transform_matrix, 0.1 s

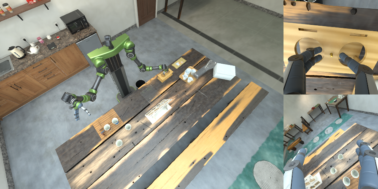R 578 -656 825, 84 -20 -51, -42 -83 -37, 126, tips 0 -75 146, 12 74 147, -12 74 147. L 367 690 106, 1 0 -100, -2 100 0, 44, tips 0 31 146, 12 -30 147, -12 -30 147. Base. Camera 1203 -378 1850, -39 24 -89, 62 78 -6
right matrix: 0.351 -0.422 0.836 0.578 -0.525 -0.828 -0.198 -0.656 0.776 -0.370 -0.512 0.825; gripper: 0.126; thumb: 0.000 -0.075 0.146; index: 0.012 0.074 0.147; middle: -0.012 0.074 0.147
left matrix: -1.000 -0.018 0.008 0.367 -0.018 1.000 0.001 0.690 -0.008 0.001 -1.000 0.106; gripper: 0.044; thumb: 0.000 0.031 0.146; index: 0.012 -0.030 0.147; middle: -0.012 -0.030 0.147
base: 0.000 0.000 0.000

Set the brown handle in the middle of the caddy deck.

right matrix: 0.351 -0.422 0.836 0.578 -0.525 -0.828 -0.197 -0.656 0.775 -0.370 -0.512 0.825
left matrix: -0.994 0.099 -0.045 0.378 0.097 0.995 0.031 0.657 0.048 0.026 -0.999 0.155; gripper: 0.032; thumb: 0.000 0.026 0.144; index: 0.012 -0.026 0.146; middle: -0.012 -0.026 0.146
